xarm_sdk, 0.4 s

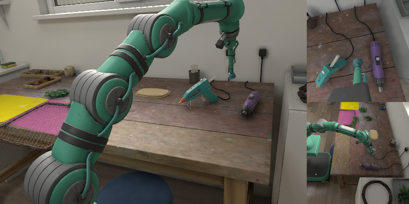R 843 -219 139, 43 0 -90, -3 -100 -1, 40. Camera -234 -370 478, 83 41 -38, 41 -91 -9
arm.set_servo_cartesian([843.3, -219.5, 139.4, -179.2, -25.3, -2.1])
arm.set_gripper_position(850)

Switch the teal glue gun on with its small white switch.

arm.set_servo_cartesian([834.9, -134.3, 175.2, -178.2, -20.8, -2.2])
